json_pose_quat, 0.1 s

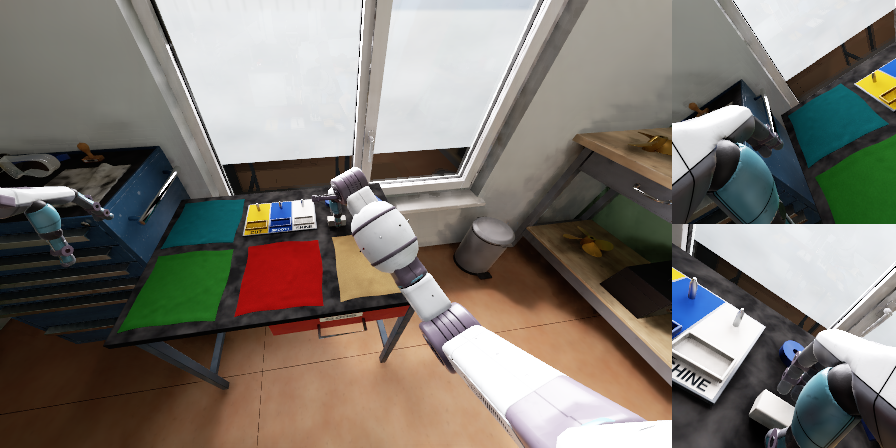R 822 -124 836, 0 0 -100, 100 -5 0, 47, tips 22 25 153, 30 91 155, 6 93 155. L 659 509 1031, 0 0 -100, -100 0 0, 119, tips 21 13 152, 30 -130 154, 6 -130 154. Base. Head -10 45. Camera 205 -14 1425, 70 -12 -71, -17 -99 0
{"right": {"position": [0.822, -0.124, 0.836], "rotation": [0.001, -0.723, -0.691, 0.000], "gripper": 0.047, "thumb": [0.022, 0.025, 0.153], "index": [0.030, 0.091, 0.155], "middle": [0.006, 0.093, 0.155]}, "left": {"position": [0.659, 0.509, 1.031], "rotation": [0.000, -0.707, 0.707, 0.001], "gripper": 0.119, "thumb": [0.021, 0.013, 0.152], "index": [0.030, -0.130, 0.154], "middle": [0.006, -0.130, 0.154]}, "base": [0.000, 0.000, 0.000], "head": [-0.173, 0.787]}

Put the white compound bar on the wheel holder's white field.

{"right": {"position": [0.821, -0.124, 0.829], "rotation": [0.001, -0.723, -0.691, -0.001], "gripper": 0.050, "thumb": [0.021, 0.023, 0.153], "index": [0.030, 0.093, 0.155], "middle": [0.006, 0.094, 0.155]}, "head": [-0.171, 0.785]}
